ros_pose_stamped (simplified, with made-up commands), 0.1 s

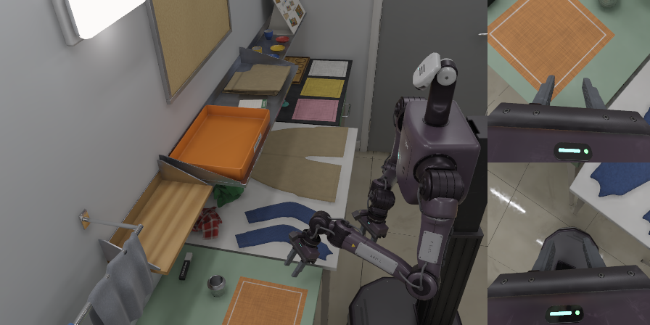R 248 108 86, 23 12 -97, 49 -87 1, 46. L 515 246 100, 47 26 -84, 48 -87 0, 46. Base. Camera 465 1253 1324, 14 -79 -59, -99 -12 -8
right_pose: {position: {x: 0.2478, y: 0.1075, z: 0.0865}, orientation: {x: -0.959, y: -0.251, z: -0.126, w: 0.030}}
right_gripper: {position: 0.0464}
left_pose: {position: {x: 0.5154, y: 0.2463, z: 0.0999}, orientation: {x: -0.929, y: -0.240, z: -0.273, w: 0.071}}
left_gripper: {position: 0.0462}
base: {forward: 0.0000, left: 0.0000, turn_left: 0.000}

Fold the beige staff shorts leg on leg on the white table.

right_pose: {position: {x: 0.2476, y: 0.1081, z: 0.0867}, orientation: {x: -0.959, y: -0.251, z: -0.126, w: 0.030}}
left_pose: {position: {x: 0.5153, y: 0.2466, z: 0.1000}, orientation: {x: -0.929, y: -0.240, z: -0.273, w: 0.070}}
base: {forward: 0.0012, left: -0.0014, turn_left: -0.005}
